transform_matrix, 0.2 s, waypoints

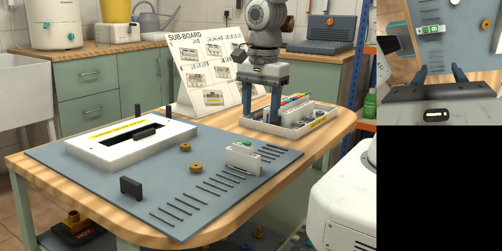R 385 -38 119, 0 -1 -100, 100 -2 0, 62. Base. Camera -10 674 373, 62 -71 -34, -76 -65 -1
matrix: 0.022 1.000 -0.001 0.385 1.000 -0.022 -0.007 -0.038 -0.007 -0.001 -1.000 0.119; gripper: 0.062
base: 0.000 0.000 0.000

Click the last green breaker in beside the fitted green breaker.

matrix: 0.030 1.000 -0.004 0.373 1.000 -0.030 0.001 0.044 0.000 -0.004 -1.000 0.119
base: -0.001 0.000 0.001
